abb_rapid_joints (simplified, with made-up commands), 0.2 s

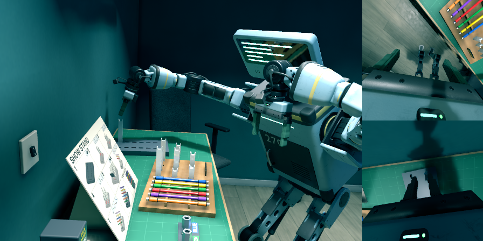R joints 142 69 -104 66 -93 79 -158, 579 -634 183, 32 -15 -94, -44 -90 0, 26. L joints 153 42 -88 114 122 -101 76, 398 169 289, 0 0 -100, 0 -100 0, 110. Torso joints 352. Base. Camera 1175 856 601, -52 -81 -27, -85 52 6
T_ROB_R: MoveAbsJ [142.4,69.1,-104.0,66.0,-93.2,79.5,-157.7], v10, fine, tool0;
T_ROB_R: g_MoveTo 26.3;
T_ROB_L: MoveAbsJ [152.9,42.1,-88.2,114.4,121.6,-100.6,75.9], v10, fine, tool0;
T_ROB_L: g_MoveTo 110.0;
Set_torso [352.0];
Set_base [0.0,0.0,0.0];

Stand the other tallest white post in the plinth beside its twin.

T_ROB_R: MoveAbsJ [144.8,68.8,-102.6,72.7,-94.7,83.8,-150.6], v300, fine, tool0;
Set_base [0.1,0.0,0.0];
